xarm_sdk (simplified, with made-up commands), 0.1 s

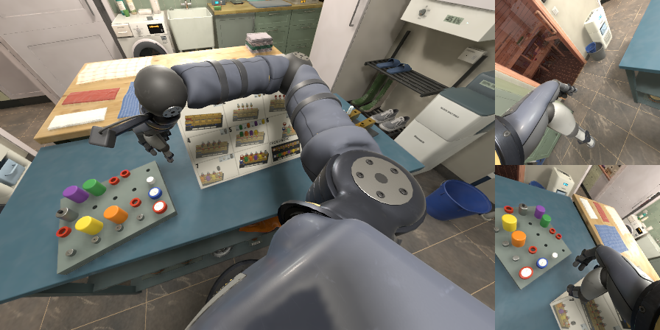R 467 -100 192, -1 0 -100, 98 19 -1, 39, tips 15 20 124, 24 74 125, 6 74 125, -10 40 66, -21 39 60. L 297 558 239, 0 0 -100, -88 -48 0, 96, tips 15 12 123, 21 -106 124, 4 -106 125, -13 -107 122, -28 -104 102. Base. Head -45 52. Camera 103 -52 521, 43 -43 -79, -71 -70 0
right.set_servo_cartesian([467.2, -100.1, 191.8, -179.7, 0.2, 101.0])
right.set_gripper_position(343)
right.move_thumb(14.9, 20.1, 124.5)
right.move_index(24.0, 74.1, 124.9)
right.move_middle(6.1, 73.6, 125.0)
right.move_ring(-9.7, 39.9, 66.3)
right.move_little(-21.3, 38.9, 59.8)
left.set_servo_cartesian([297.1, 558.5, 239.0, -179.8, 0.1, -61.0])
left.set_gripper_position(850)
left.move_thumb(15.1, 12.0, 123.1)
left.move_index(21.1, -105.7, 124.2)
left.move_middle(4.0, -106.2, 125.3)
left.move_ring(-12.5, -106.9, 121.5)
left.move_little(-28.1, -104.4, 102.2)
base.move(0.0, 0.0, 0.0)
head.move(-45.3, 52.5)

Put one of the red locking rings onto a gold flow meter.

right.set_servo_cartesian([483.9, -54.0, 166.7, -180.1, -0.1, 103.0])
right.set_gripper_position(341)
right.move_thumb(14.3, 19.8, 124.5)
right.move_index(23.9, 74.2, 124.9)
right.move_middle(6.1, 74.1, 125.0)
right.move_ring(-10.4, 40.6, 65.6)
right.move_little(-21.1, 38.9, 59.8)
left.set_servo_cartesian([297.0, 558.1, 239.1, -179.9, 0.1, -61.1])
